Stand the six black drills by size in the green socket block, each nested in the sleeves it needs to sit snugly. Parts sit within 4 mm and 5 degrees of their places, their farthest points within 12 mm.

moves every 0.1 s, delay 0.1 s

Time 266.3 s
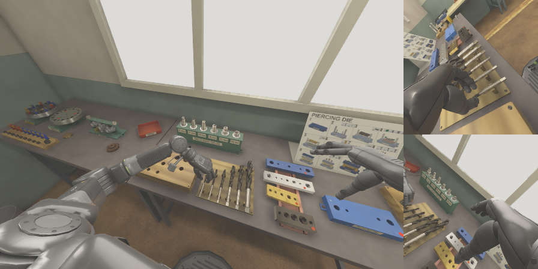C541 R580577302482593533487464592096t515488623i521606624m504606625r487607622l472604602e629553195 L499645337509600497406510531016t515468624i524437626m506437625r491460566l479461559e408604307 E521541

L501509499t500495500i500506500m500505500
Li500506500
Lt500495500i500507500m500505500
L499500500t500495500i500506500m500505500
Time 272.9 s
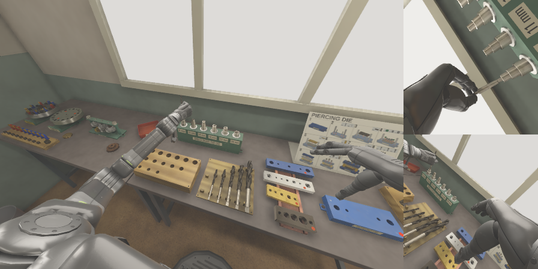C541 R580577302482592533487464592096t515488623i521606624m504606625r487607622l472604602e629553195 L468595422471504596404502471002t514462624i523446626m506444625r490457556l478458551e413606309 E521541

hold
L499500501500500500500
Lt506480492m499508496
hold
hold
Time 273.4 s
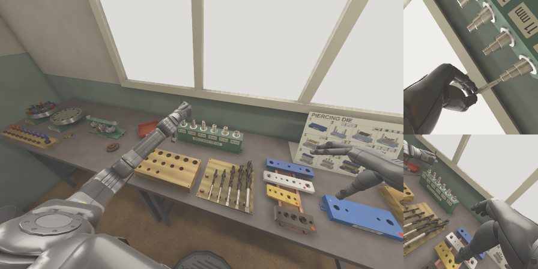C541 R580577302482592533487464592096t515488623i521606624m504606625r487607622l472604602e629553195 L468595422471504596404502471002t514462624i523446626m506444625r490457556l478458551e413606308 E521541

hold
L499499500
hold
hold
hold
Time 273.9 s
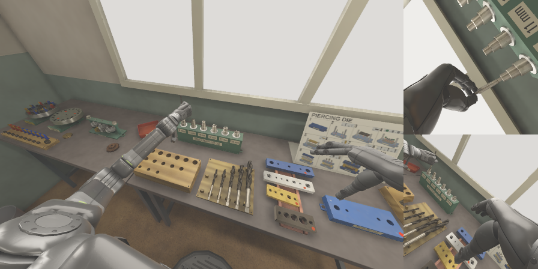C541 R580577302482593533487464592096t515488623i521606624m504606625r487607622l472604602e629553195 L468595422471504596404502471002t515462624i523446626m506445625r490457556l478458551e413606308 E521541

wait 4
L500502499500499500500t504483494i498511496m500507497
L501505499499499500500t502493498i499505499m500503499
L501506499t500501500i500499500m500499500
hold
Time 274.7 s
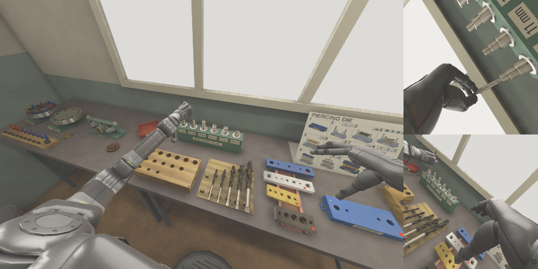C541 R580577302482592533487464592096t515488623i521606624m504606625r487607622l472604602e629553195 L468596422470504595405502470003t514463625i523445627m506444625r490457556l478458551e414606308 E521541

Lt501501500i500498500m500498500
Lt501501500i500498500m500498500
Lt501504499i500496499m500495500
L500499497t501510500i500487500m500491500r500501502l500501501
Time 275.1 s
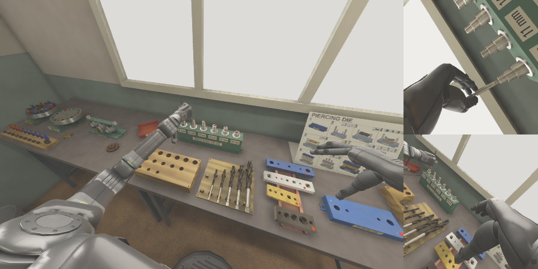C541 R580577302482593533487464592096t515488623i521606624m504606625r487607622l472604602e629553195 L468597422470505595405501470009t514466624i523442626m506441625r490457556l478458551e414607308 E521541

L502498492t501508500i500488499m500493500r500502506l501502505
L503496488t500504500i500494499r500502505l500502504
L504489484498499497500i500501499r500503505l501502506
L505481483495500494500r500502503
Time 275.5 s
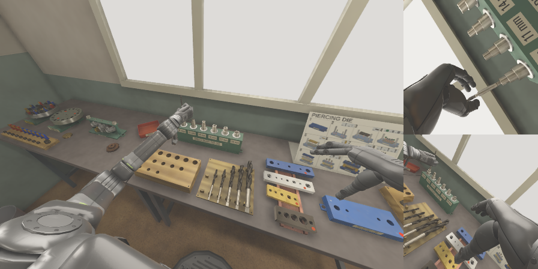C541 R580577302482593533487464592096t515488623i521606624m504606625r487607622l472604602e629553195 L470596417470506595405502470024t515473624i523432625m506434625r490460561l478461556e413608306 E521541

L503477487491500490500r500501503l501500504
L501477494488500487500l500500502
L500479499486500485500
L500480501486500485500r500499501
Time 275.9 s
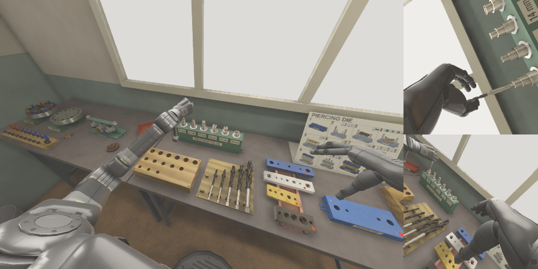C541 R580577302482593533487464592096t515488623i521606624m504606625r487607622l472604602e629553195 L471588414473525593406513469023t515473624i523434625m506434625r490461564l479461559e410602310 E521541

L500481501486500485500r500499501
L499481501486500484500r500499501
L499482502486500484500r500500501
L500483503486500485500
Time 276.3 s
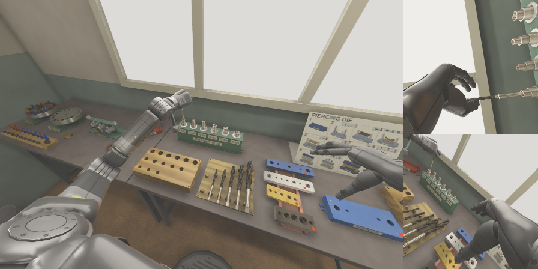C541 R580577302482593533487464592096t515488623i521606624m504606625r487607622l472604602e629553195 L471582414480548585410526465023t515473624i523434625m506434625r490460565l479461559e410596315 E521541

L501484503486500485500
L501485504486500485500
L500485504486500484500
L500485505487500484500
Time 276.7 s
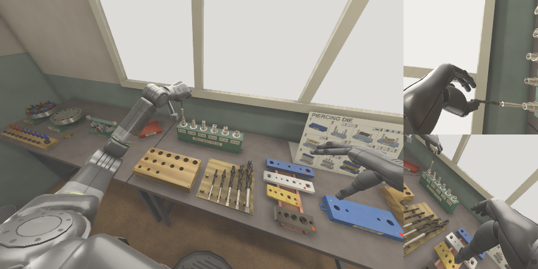C541 R580577302482593533487464592096t515488623i521606624m504606625r487607622l472604602e629553195 L472577416493567574417537458023t515473624i523434625m506434625r490460566l479461559e413591319 E521541

L501485507487500485500
L502486508486500485500
L503487509486500485500
L503489510487500485500
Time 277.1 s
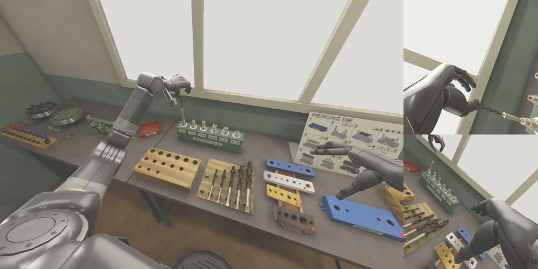C541 R580577302482593533487464592096t515488623i521606624m504606625r487607622l472604602e629553195 L474572418508580560426545450023t515473624i523434625m506434625r490460566l479461559e418587324 E521541

L503490512487500485500
L504492514487500485500
L504493515487500486500
L505495515488500487500
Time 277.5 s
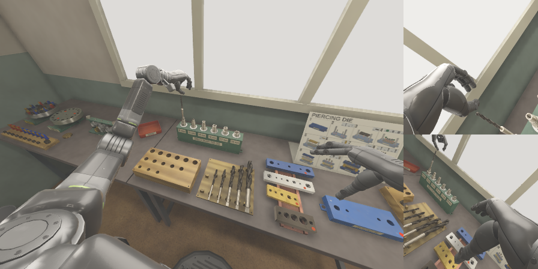C541 R580577302482593533487464592096t515488623i521606624m504606625r487607622l472604602e629553195 L476569423526586544436549441023t515473624i523434625m506434625r490460566l479461559e425581328 E521541

L504496511492500490500
L503497507495499494500
hold
L500498500
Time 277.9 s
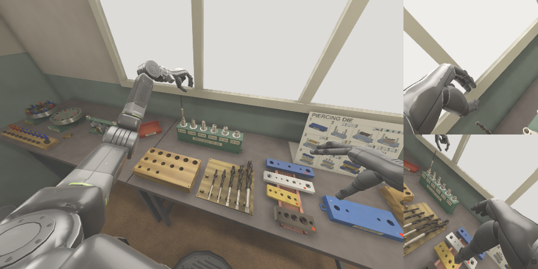C541 R580577302482593533487464592096t515488623i521606624m504606625r487607622l472604602e629553195 L478568427534587536441550437023t515473624i523434625m506434625r490460566l479461559e429577331 E521541

hold
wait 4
L499498498
L498498498
hold
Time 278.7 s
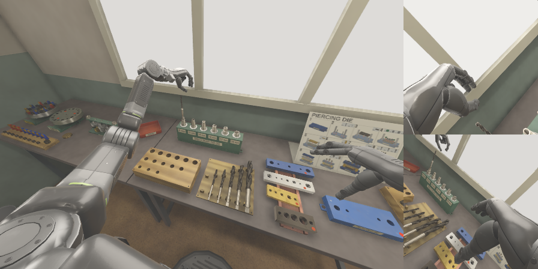C541 R580577302482593533487464592096t515488623i521606624m504606625r487607622l472604602e629553195 L478568427534587537441550437023t515473624i523434625m506434625r490460566l479461559e429577331 E521541

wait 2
Lt504498500i501496501m500499500
Lt528485497i502477501m501488503r500501504l500500501
Lt547467485i503447491m500455502r498491534l500501513
Lt547450469i502440480m499436493r493450554l493478540
